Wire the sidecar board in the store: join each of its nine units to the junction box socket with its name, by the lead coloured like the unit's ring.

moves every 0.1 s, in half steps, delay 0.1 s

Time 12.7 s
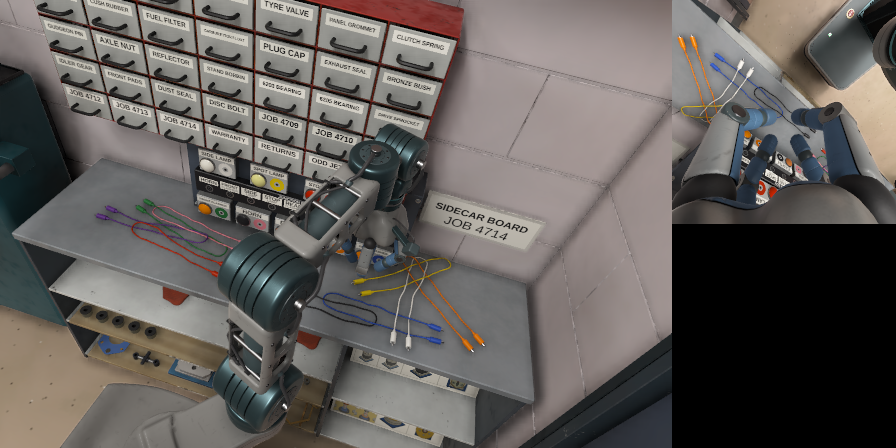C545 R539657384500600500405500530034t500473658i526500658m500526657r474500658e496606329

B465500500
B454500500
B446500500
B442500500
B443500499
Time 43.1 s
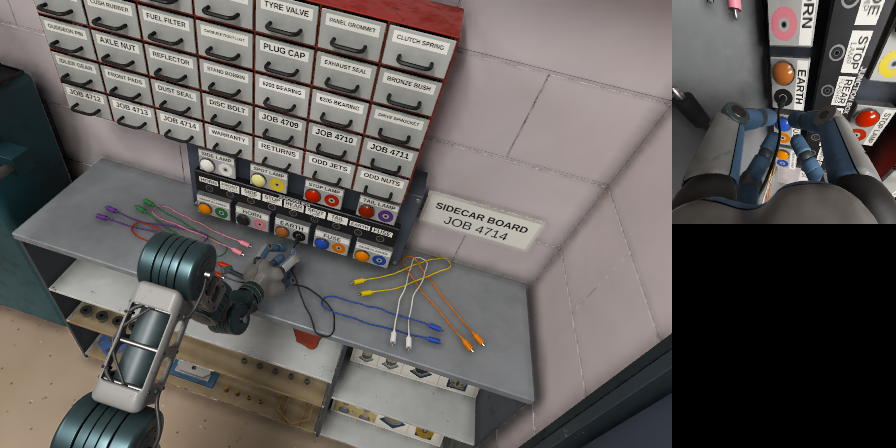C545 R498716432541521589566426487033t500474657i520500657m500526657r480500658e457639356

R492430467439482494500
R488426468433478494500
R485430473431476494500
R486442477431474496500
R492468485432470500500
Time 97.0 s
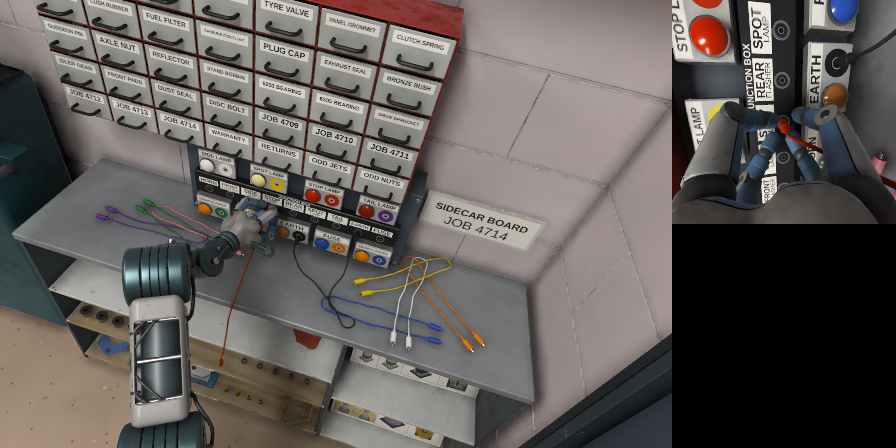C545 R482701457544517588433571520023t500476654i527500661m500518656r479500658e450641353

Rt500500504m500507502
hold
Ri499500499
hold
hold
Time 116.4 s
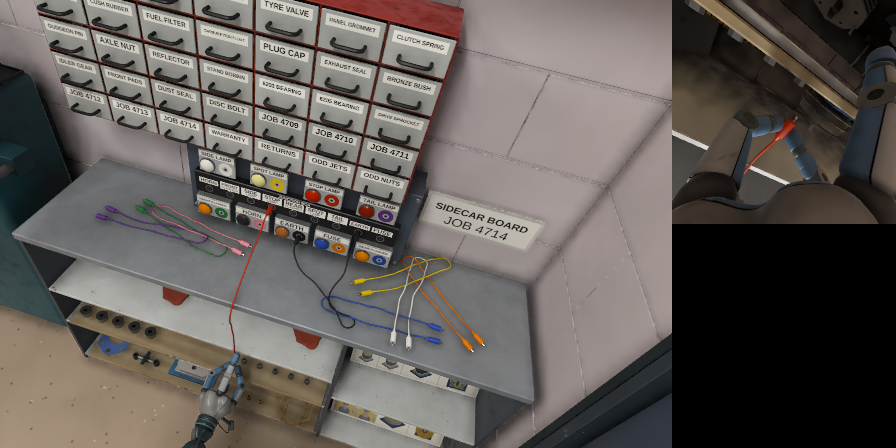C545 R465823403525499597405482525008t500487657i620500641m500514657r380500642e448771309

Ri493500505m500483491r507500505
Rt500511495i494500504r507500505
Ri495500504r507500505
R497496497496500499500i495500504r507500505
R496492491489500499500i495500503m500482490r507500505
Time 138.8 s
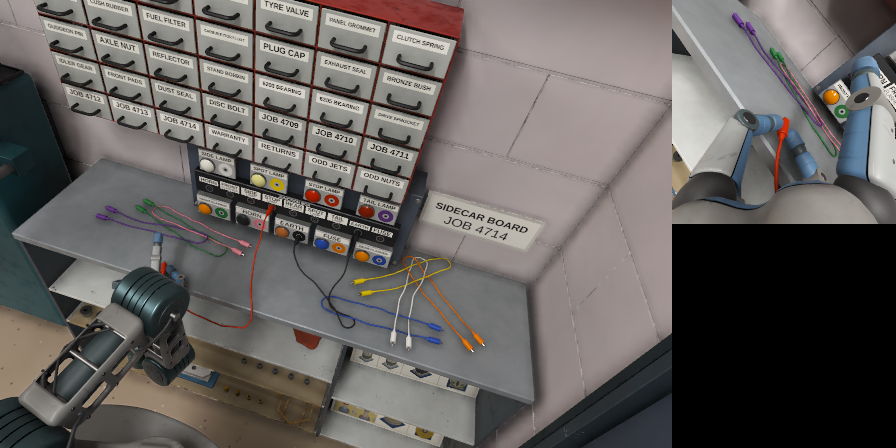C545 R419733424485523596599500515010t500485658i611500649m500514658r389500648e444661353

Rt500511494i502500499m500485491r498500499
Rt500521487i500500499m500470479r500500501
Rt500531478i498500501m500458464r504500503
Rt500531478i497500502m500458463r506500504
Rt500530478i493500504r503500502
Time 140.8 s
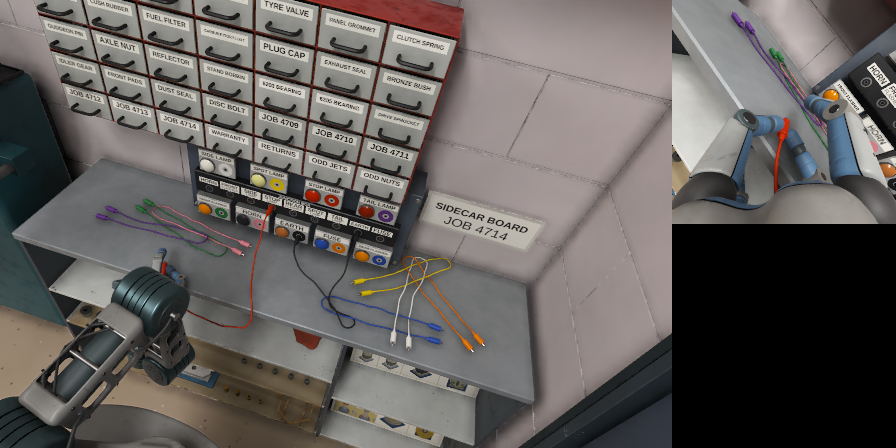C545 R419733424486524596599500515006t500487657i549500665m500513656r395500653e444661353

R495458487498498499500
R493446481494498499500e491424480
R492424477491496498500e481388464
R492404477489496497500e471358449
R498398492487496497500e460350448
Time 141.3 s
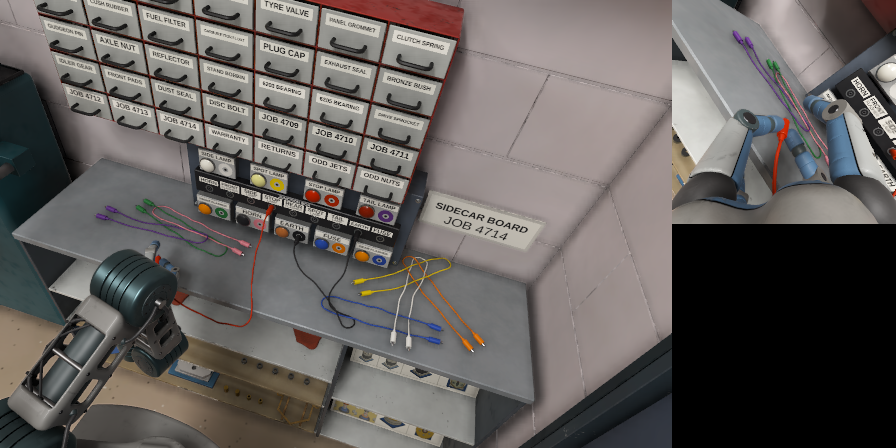C545 R417716419484530594599499517006t500487657i548500665m500513657r395500653e441636345

R505402511487494499500e443362436
R534420531487496499500e449404428
R573444544487498497500e476450446
R588470548487498497500e508486482
R581486544489498499500
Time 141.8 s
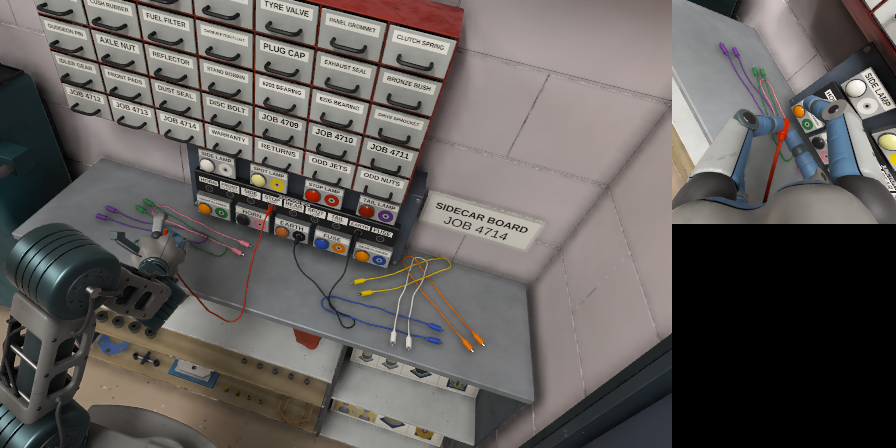C545 R427698426482540590598499520006t500487657i548500665m500513656r395500653e432615332

R559494531494498499500
R538496520
R519498510
R507500504500500500500
hold
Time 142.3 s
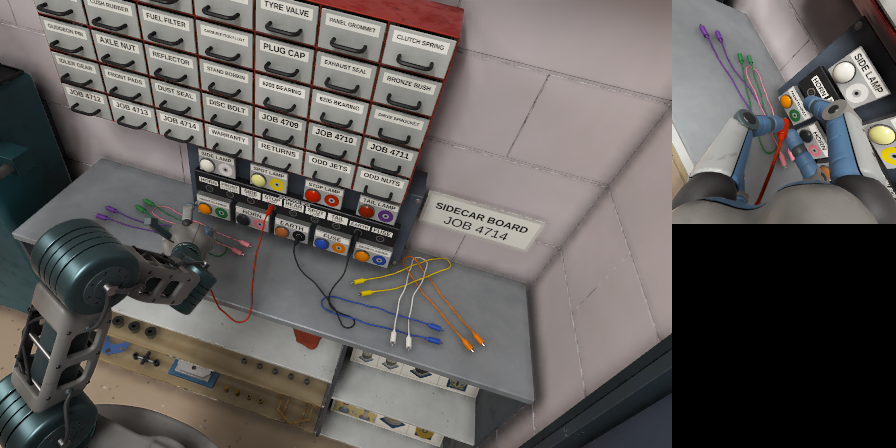C545 R439697432481544588598500521006t500487657i548500665m500513656r395500653e437615335

hold
Ri484500497r499500499
hold
Ri480500496r506500503
Ri483500495r520500509
Ri486500495
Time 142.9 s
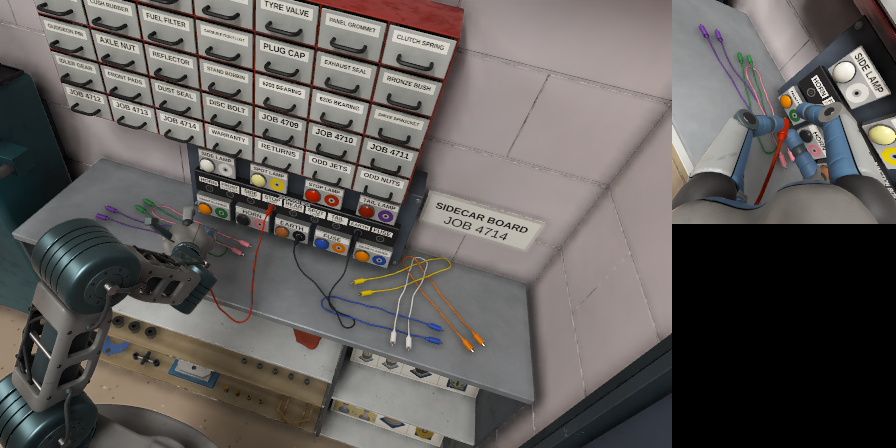C545 R439697432481544588598500521006t500487657i534500662m500513656r396500653e437615335

Rr520500508
Rr521500506
Rr521500505
Rr521500504
Rr521500502
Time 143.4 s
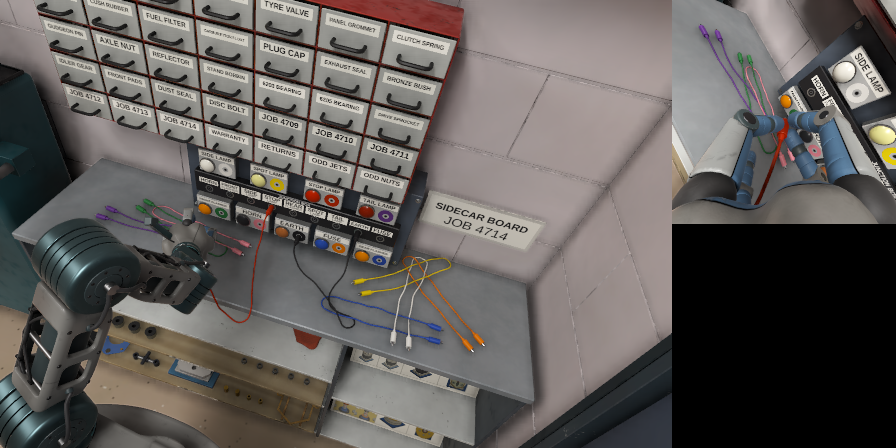C545 R439697432481544588598500521006t500487657i520500657m500513656r426500664e437615335

hold
hold
R512496497501500494500
R526492496501502487500
R541488492501506479500
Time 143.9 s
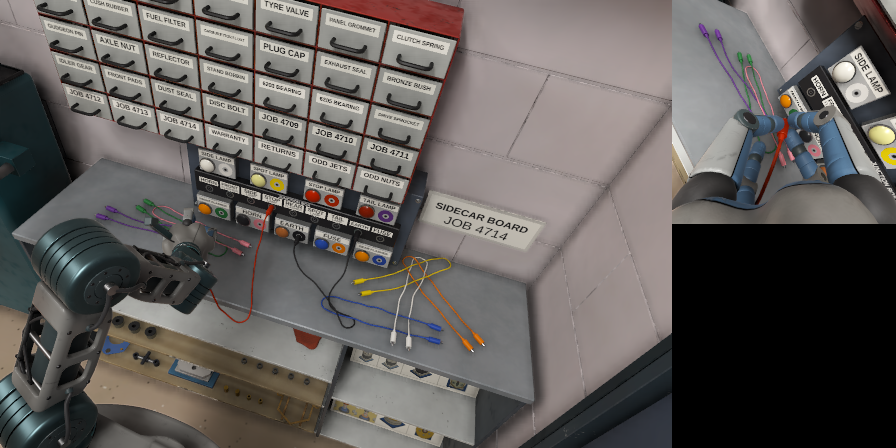C545 R440697432482544588598498521006t500487657i520500657m500513656r446500666e437615335

R555484490503508470500
R575480486504510460500
R595476483505512452500
R605474482505512445500
R613472482506514443500
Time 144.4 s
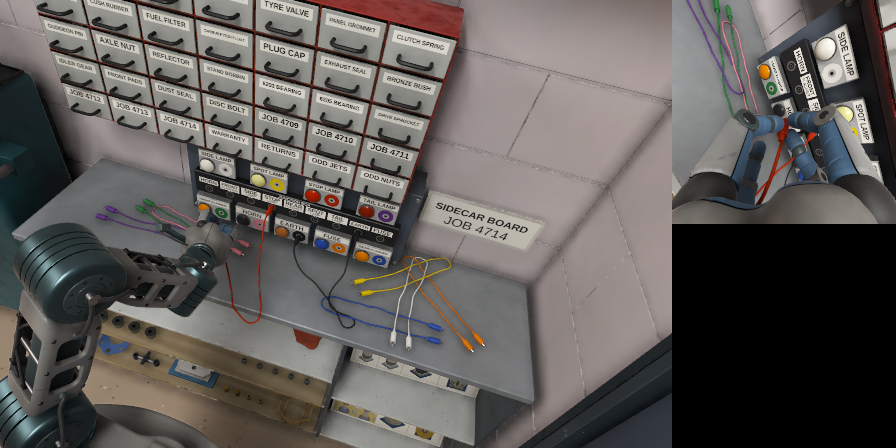C545 R457692429502543590594468513006t500487657i520500657m500513656r446500666e435612329

R616472484508514440500e512508491
R616472486506514443500e522514499
R618476494507514445500e536520512
R620480503507514447500e549530523
R610484512507512455500
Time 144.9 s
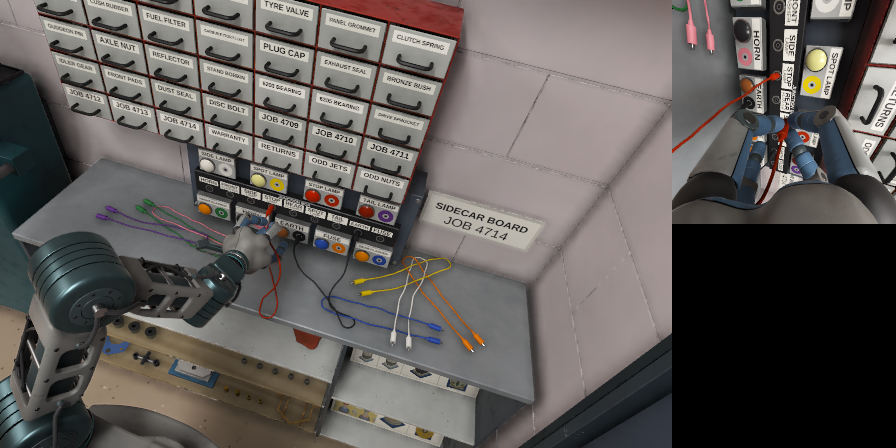C545 R489684426532528591565424500006t500487657i520500657m500513657r446500666e440615329

R597486519507510463500
R582490525505508470500
R565494529505504478500
R545496532505502486500
R530498538502502491500
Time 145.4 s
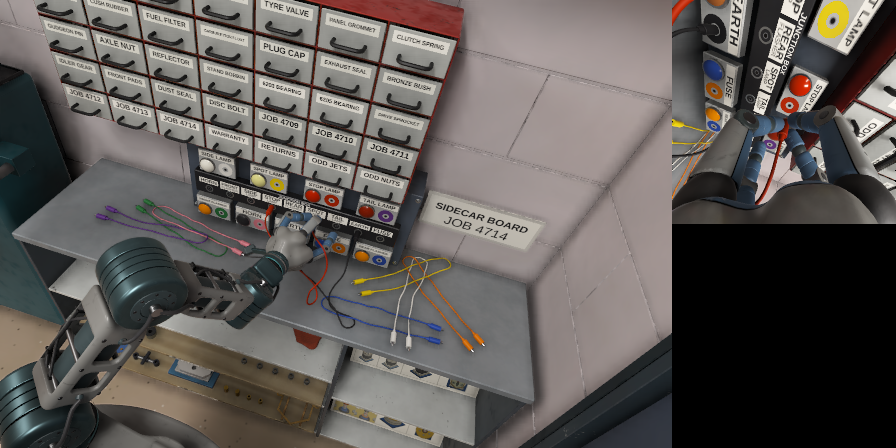C545 R514681431546510588536407491006t500487657i520500657m500513656r446500666e453624337

R521498542501502496500
R514500542
R511500534
R506500525
hold
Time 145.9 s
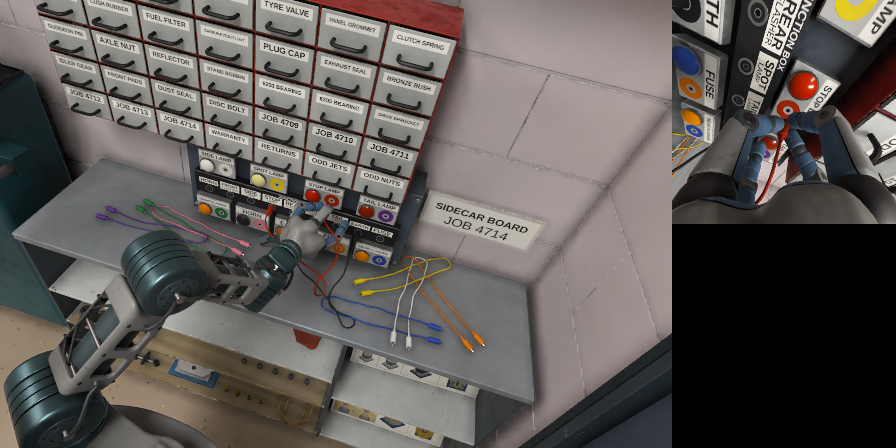C545 R520680442547507588533406490006t500487657i520500657m500513656r446500666e457628346

R501500504
hold
hold
hold
hold
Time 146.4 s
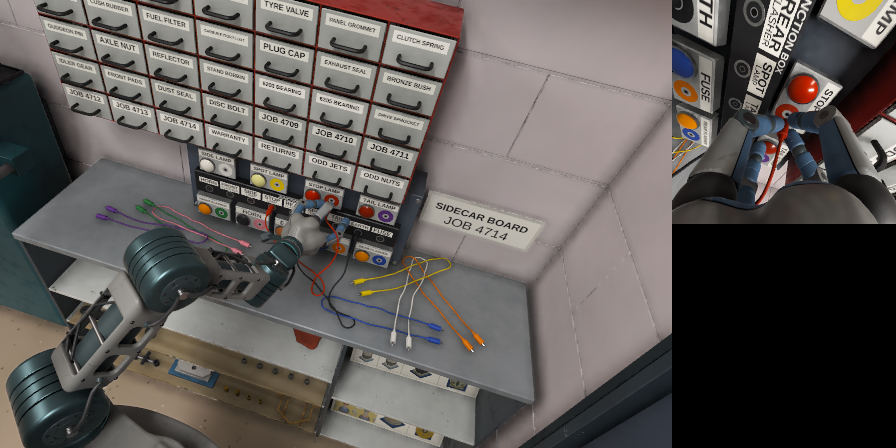C545 R521680443547507588533406490006t500487657i520500657m500513656r446500666e457628346

hold
hold
hold
hold
R501498506
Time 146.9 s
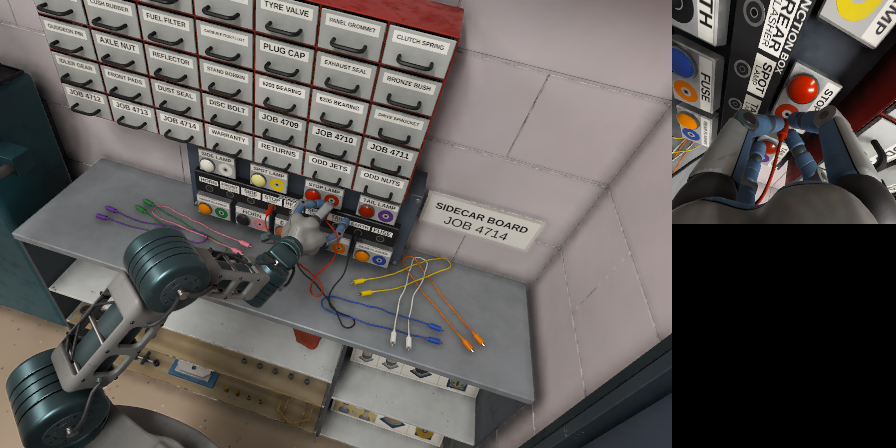C545 R520680443547507588533406490006t500487657i520500657m500513656r446500666e457628346

R503498512
R503500514
R503502512
R503500512
R503500512
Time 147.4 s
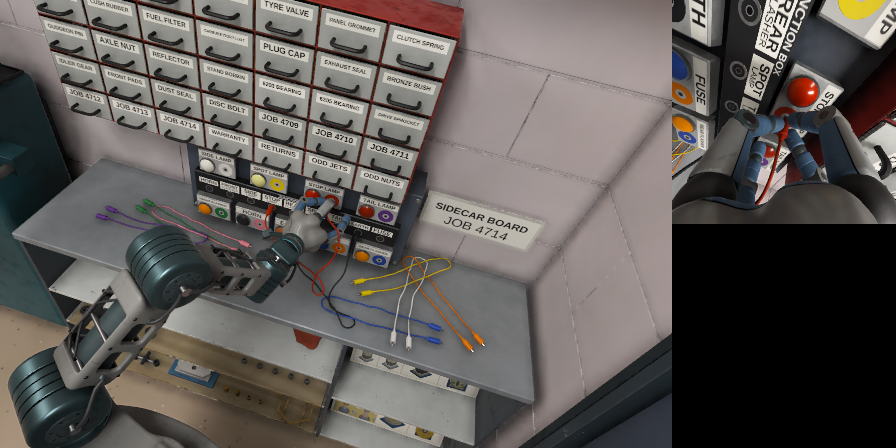C545 R521680445547507588533406490006t500487657i520500657m500513656r446500666e458629348

hold
hold
hold
R503500512
R504500517
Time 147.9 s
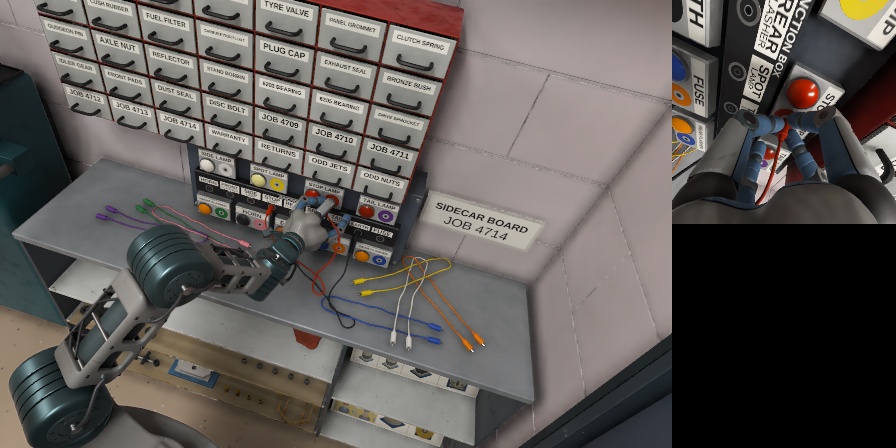C545 R521680446547507588533406490006t500487657i520500657m500512656r446500666e458629349

R505500519
R505500521
R504500517
hold
hold
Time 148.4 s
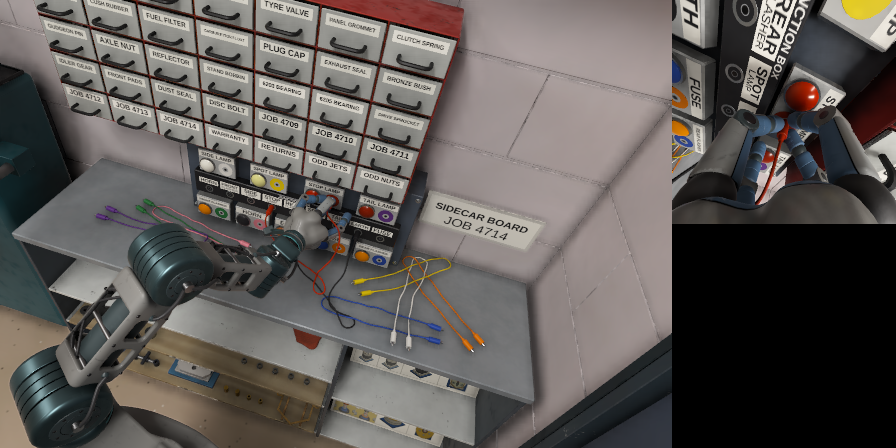C545 R522680448547507588533406490006t500487657i520500657m500512656r446500666e458629350

R502500510
R501500506
R500500502
R499500496
hold
hold
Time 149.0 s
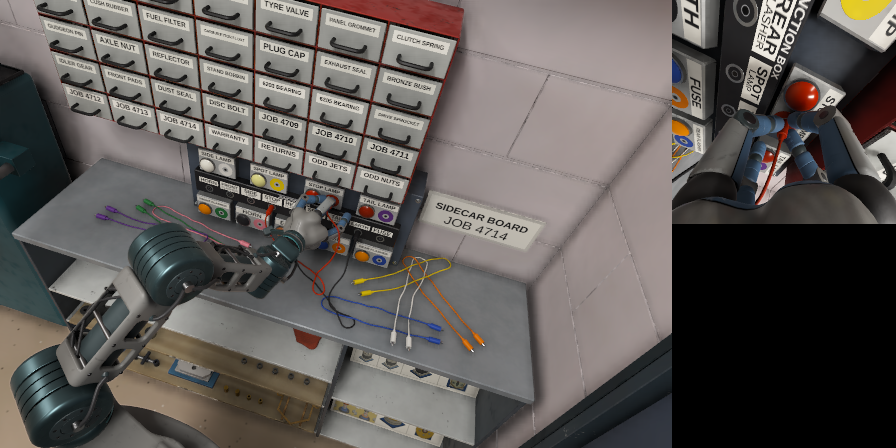C545 R521680448547507588533406490006t500487657i520500657m500512656r447500666e458629349

Rt500511492m500476482r521500498
Rt500488498m500508500
Rt500489497r519500498
Rt500489497m500508500r512500497
Rt500492501m500508499r508500497
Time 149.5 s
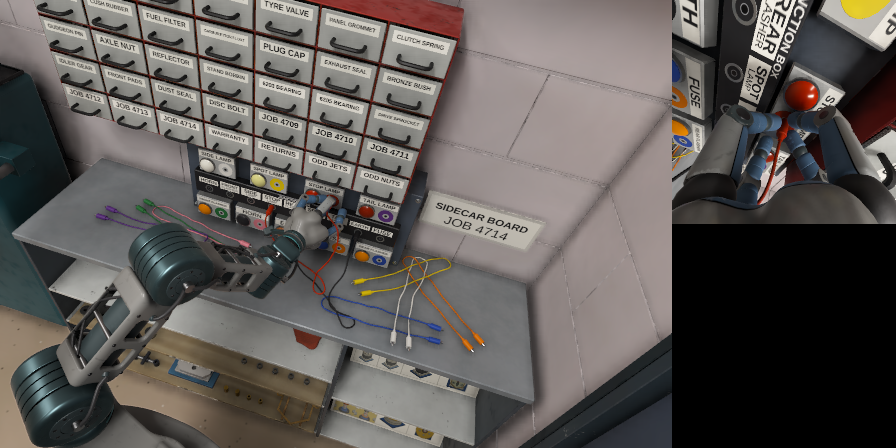C545 R521680447547507588533406490017t500480654i520500657m500516655r465500665e458629349

Rt500497503m500510501r506500497
Rm500507502r506500497
Rt500501502m500504502r506500497
Rt500501501r506500497
Rr505500497
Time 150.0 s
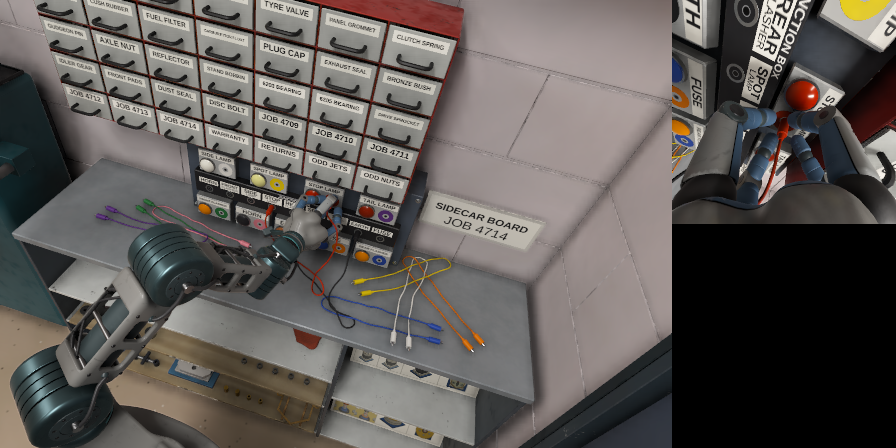C545 R521680447547507588533406490035t500473657i520500657m500527657r475500661e458629349

hold
hold
hold
hold
B495500500
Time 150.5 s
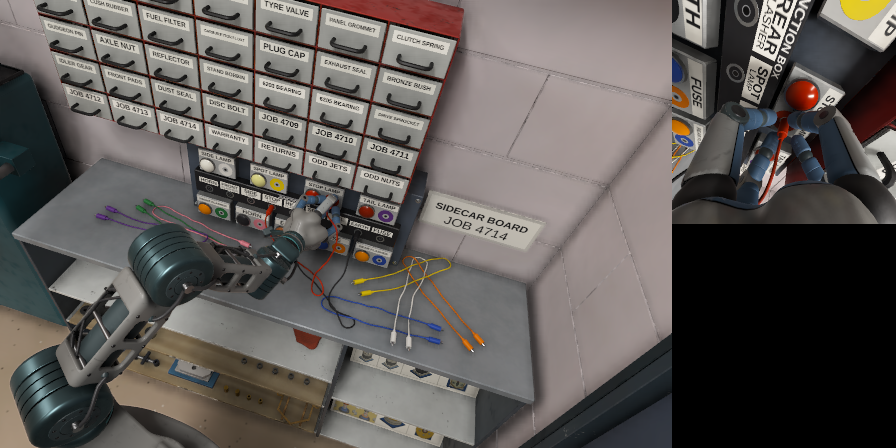C545 R521680447547507588533406490034t500474657i520500657m500527657r480500658e458629349

B482500500
B466500500
B456500500
B455500501
B463500501
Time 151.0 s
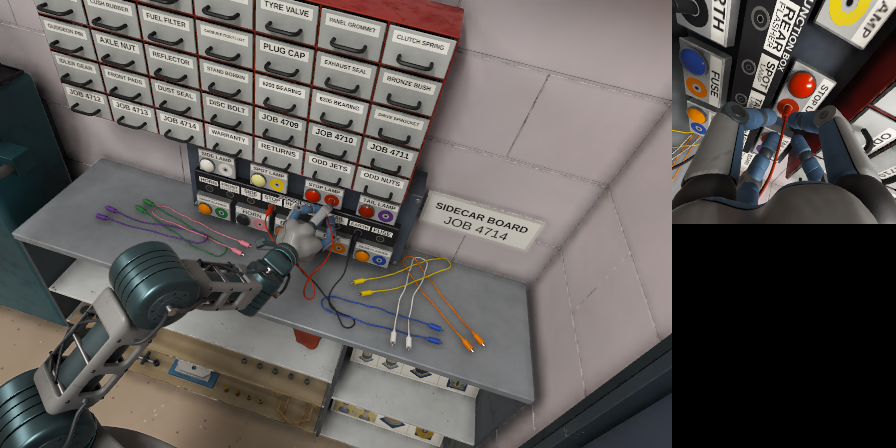C545 R517680435547507588533406490034t500474657i520500657m500527657r480500658e454629337

B477500500
hold
hold
hold
hold
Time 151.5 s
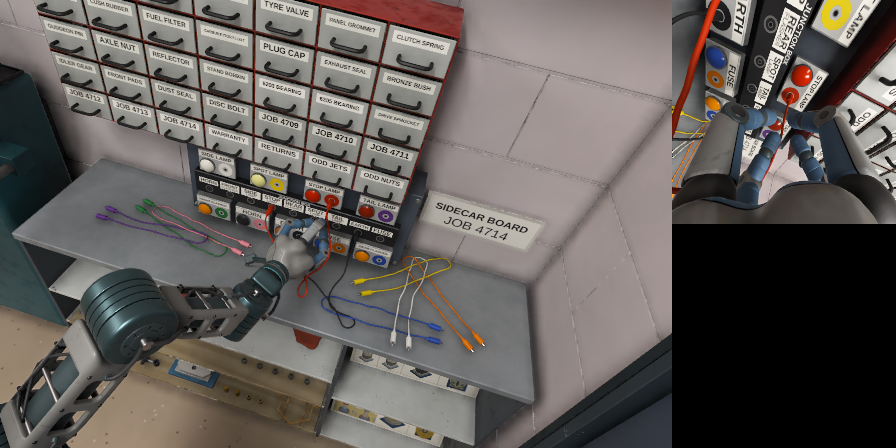C545 R514681425547507588533406490034t500474657i520500657m500527657r480500658e451629327

hold
hold
hold
R488500501494500501500
R474498502488498503500
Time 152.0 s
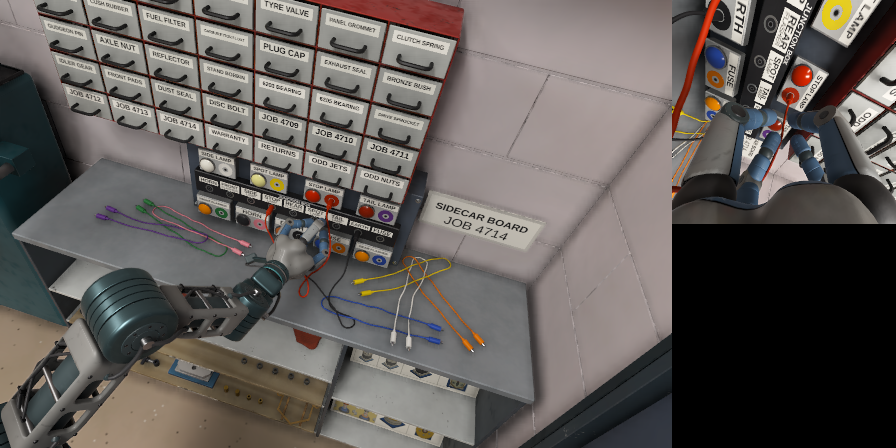C545 R514680425547507588533406490034t500474657i520500657m500527657r480500658e451629327

R453494503479498505500
R437496503469498510500
R413492505460496512500
R397494507452496514500
R385498512444496516500
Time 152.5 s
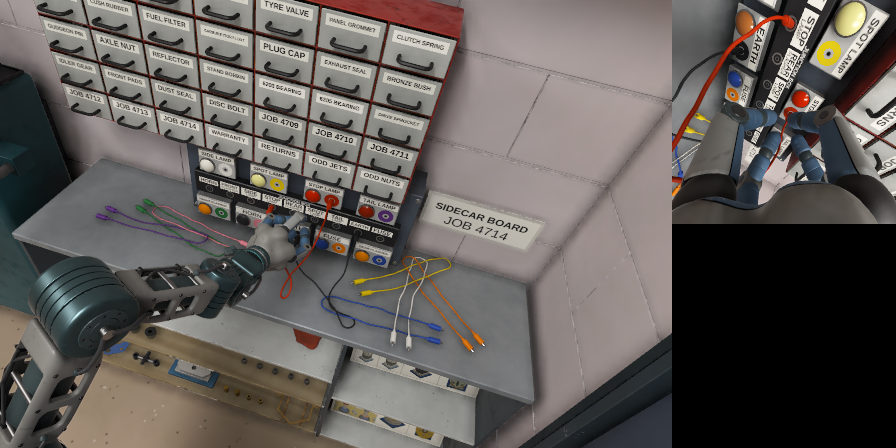C545 R500680426543529585538408512034t500474657i520500657m500527657r480500658e438619323

R384508516438494517500
R402532528435492520500
R425560539435490522500
R454586548439488521500
R474596552446488522500e547566624
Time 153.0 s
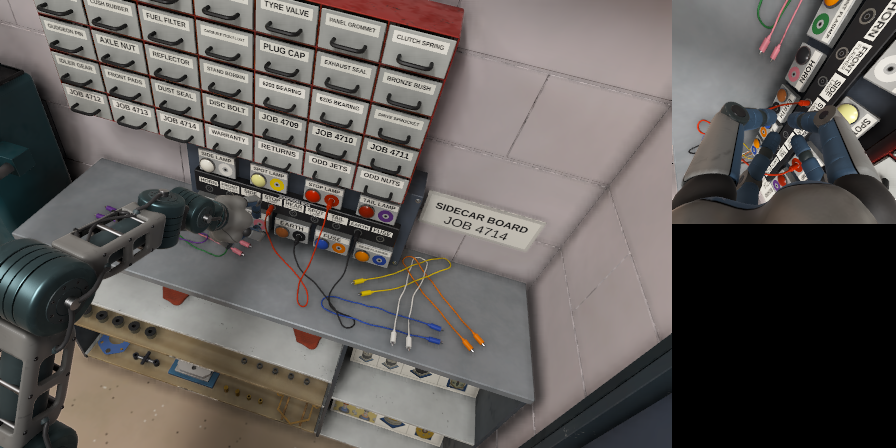C545 R473688430530576558549436559034t500474657i520500657m500527657r480500658e427616329

R485592549451490520500
R490582542461490516500
R493564531470492513500
R493550522478494510500
R496532516483496508500
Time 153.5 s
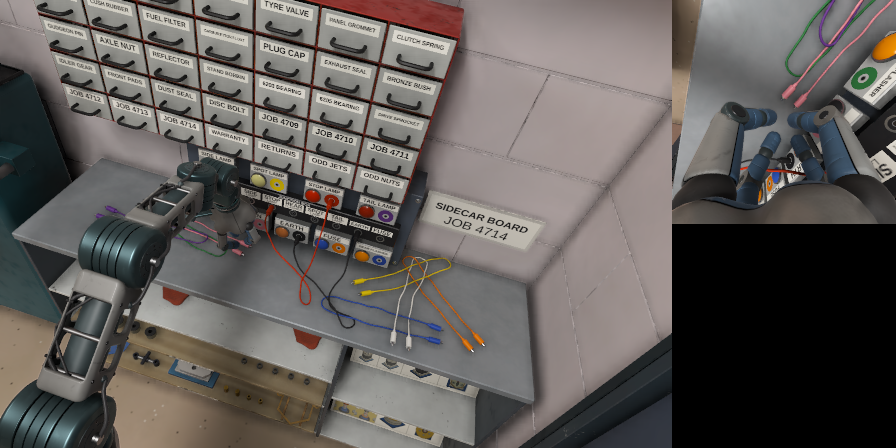C545 R467710441513596523549473583034t500474657i520500657m500527657r480500658e439634358

R496520509491496504500
R499510504497498503500
hold
hold
hold
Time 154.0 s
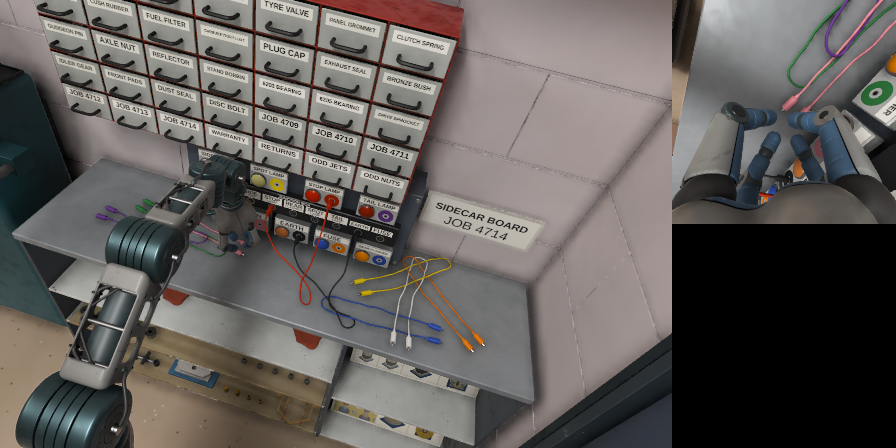C545 R466716443508599515548483586034t500474657i520500657m500527657r480500658e443640364

hold
hold
R499510504t500504500i573500500m500496500r427500500
R494520510i604500481r396500480
R491528513t500504500m500496500
R490528511500498500500t500504500m500496500
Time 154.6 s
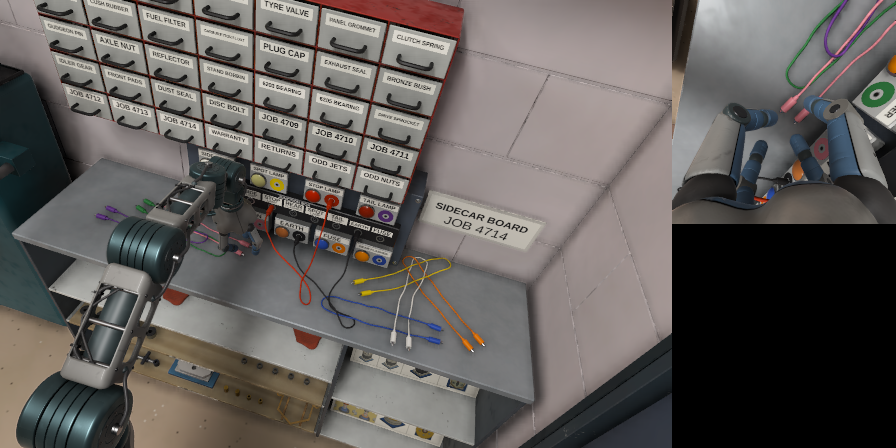C545 R466718444508598515548483586029t500476657i571500664m500524657r429500664e443641365

R493528512t500506497i516500488m500490496r483500488
R493530512t500502500i506500495m500498500r494500495
R494526508t500507497i500500499m500489495r500500501
R497522503t500497502i502500498m500503502r499500499
R498520500500498498500t500504498i498500502m500493497r502500502
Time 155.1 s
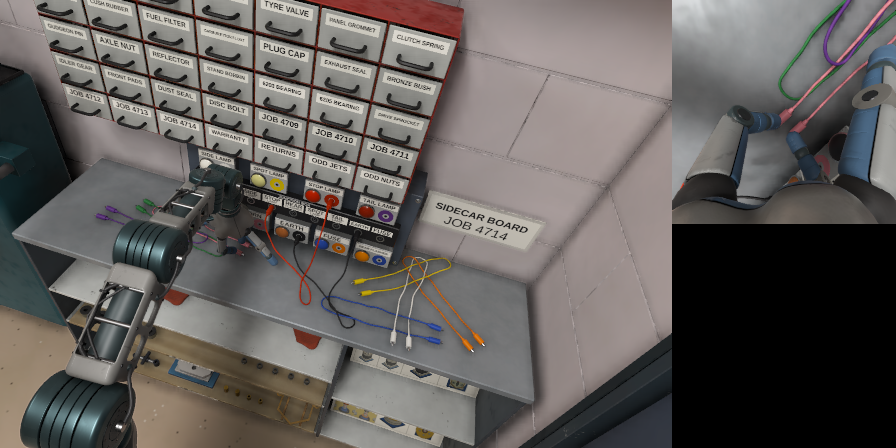C545 R464726447508598515547483586016t500482656i623500639m500517656r377500639e443645368

R498520500t500496502i502500499m500505503r499500499
R500518500m500504502r499500499
R500514500
R500508500
hold
